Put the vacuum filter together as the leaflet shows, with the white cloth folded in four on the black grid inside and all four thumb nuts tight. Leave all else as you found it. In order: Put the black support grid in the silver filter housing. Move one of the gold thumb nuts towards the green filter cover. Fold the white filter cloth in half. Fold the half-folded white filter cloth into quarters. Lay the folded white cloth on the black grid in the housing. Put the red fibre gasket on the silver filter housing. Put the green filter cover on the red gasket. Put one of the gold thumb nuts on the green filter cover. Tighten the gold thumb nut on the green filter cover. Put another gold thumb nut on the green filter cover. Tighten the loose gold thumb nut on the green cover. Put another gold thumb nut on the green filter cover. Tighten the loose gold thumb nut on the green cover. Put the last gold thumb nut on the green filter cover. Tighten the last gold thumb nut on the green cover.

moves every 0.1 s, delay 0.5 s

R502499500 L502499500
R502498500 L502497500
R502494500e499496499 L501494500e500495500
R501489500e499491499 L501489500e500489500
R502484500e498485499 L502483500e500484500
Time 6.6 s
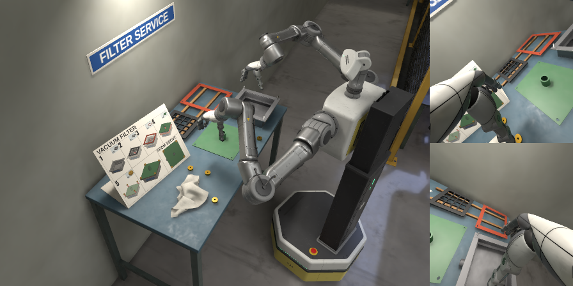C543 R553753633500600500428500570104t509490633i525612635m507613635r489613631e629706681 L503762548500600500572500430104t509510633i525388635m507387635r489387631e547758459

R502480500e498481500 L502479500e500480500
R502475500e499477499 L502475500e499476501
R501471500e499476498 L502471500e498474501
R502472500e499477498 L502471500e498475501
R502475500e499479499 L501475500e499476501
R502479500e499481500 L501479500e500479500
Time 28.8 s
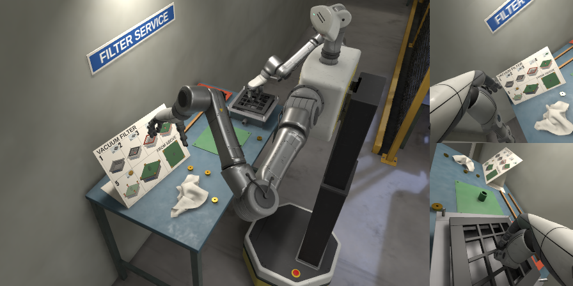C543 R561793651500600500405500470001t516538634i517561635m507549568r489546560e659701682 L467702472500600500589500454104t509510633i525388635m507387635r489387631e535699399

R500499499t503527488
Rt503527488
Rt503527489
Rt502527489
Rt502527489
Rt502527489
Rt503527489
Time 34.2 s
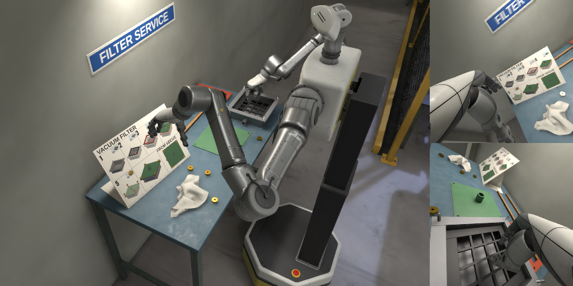C543 R558786650499600500404499474014t515529634i516572635m507547579r489544571e657698683 L468702472500600500589500454104t509510633i525388635m507387635r489387631e535699399

R452467479500508500500t500498500i500502500
R452467480500508501500t500497500i500503500
R452467480500508501500
R454468480501508500500t499497500i499503500
R458470481501507500500e444497491
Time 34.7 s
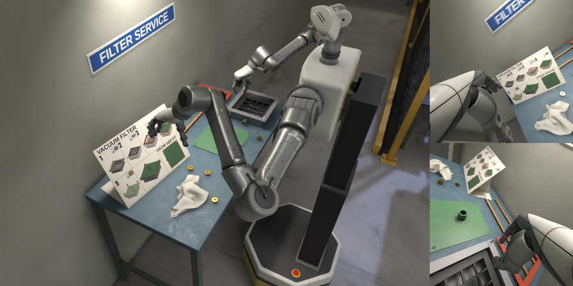C543 R535768641501600500401501488020t514525634i517576635m507547580r489544571e638705685 L467702472500600500589500454104t509510633i525388635m507387635r489387631e535698399

R468477485500506501500t500498500i500502500
R480485491500504501500i500501500
R492492497
hold
hold
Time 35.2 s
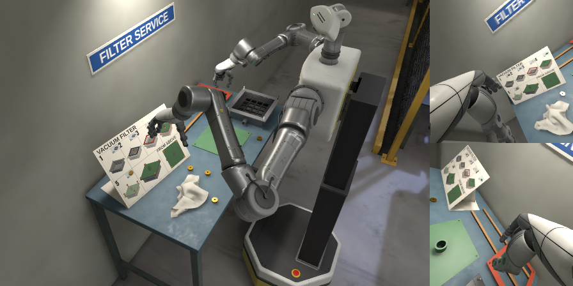C543 R510752630501600500400501501026t514522634i516580635m507547580r489544571e608708682 L467702472500600500589500454104t509510633i525388635m507387635r489387631e535699399

hold
hold
hold
R502500501
hold
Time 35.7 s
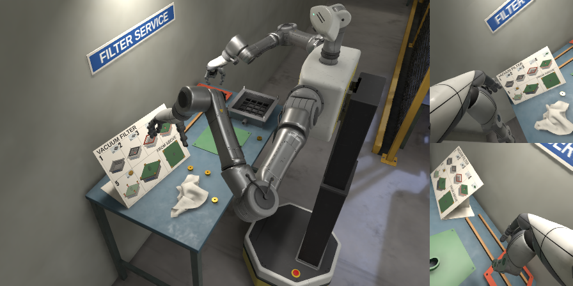C543 R505748628500600500400500505027t514521634i516581635m507547580r489544571e601707680 L468702472500600500589500454104t509510633i525388635m507387635r489387631e535699399

hold
hold
hold
hold
Li498500500m499510500r500504501
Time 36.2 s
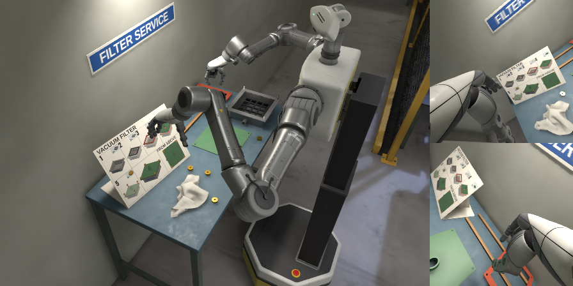C543 R505748628500600500400500505027t514521634i516581635m507547580r489544571e602707680 L467702472500600500589500454104t509510633i525388635m507387635r489387631e535699399

Li495500500m498537491r499525499
Li493500500m499558467r499561478
Li494500500m501549451r500562450
Lr502535445
Lm501506483r501508465
Lm501502493r501499489
Lm500500495r500500497
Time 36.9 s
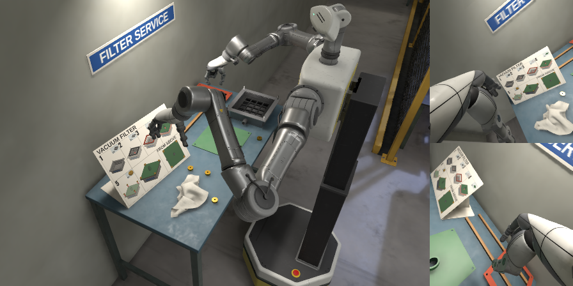C543 R505748628500600500400500505027t514521634i516581635m507547580r489544571e602707680 L467702472500600500589500454092t509510633i521388635m505416630r488406631e535699399

Lm500500496
B499502500
B497507500
B494514500
B490523500
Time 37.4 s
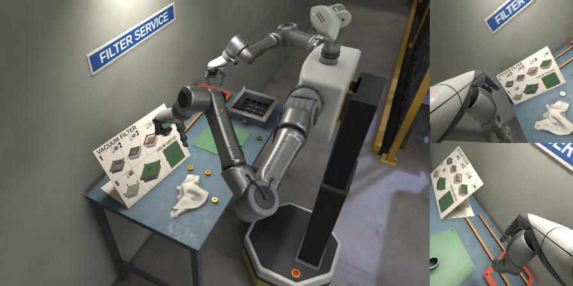C543 R505748628500600500400500505027t514521634i516581635m507547580r489544571e602707680 L467702472500600500589500454073t509510633i517388634m507453582r489456573e535699399

B486532500
B482540500
B479546501
B477552501
B475557501
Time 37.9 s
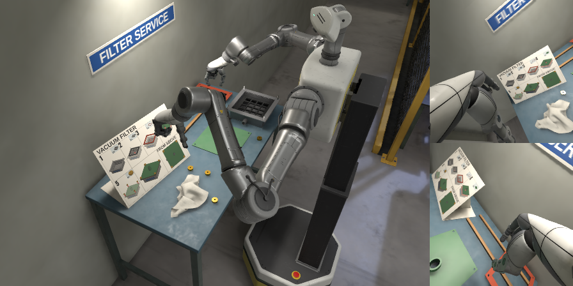C543 R505749624500600499400500505027t514521634i516581635m507547580r489544571e601707675 L467702467500600499589500454073t509510633i517388634m506453580r489456572e535699394

B473561500
B471565500
B471567500
B470568501
B470568501
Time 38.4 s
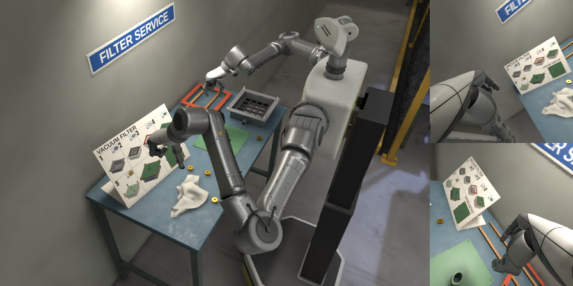C543 R503748599500600500400500505027t514521634i516581635m507547580r489544571e600707655 L466702443500600500589500454073t509510633i517388634m506453580r489456572e534699374

B470567501
B472564500
B473560500
B475556500
B478550501
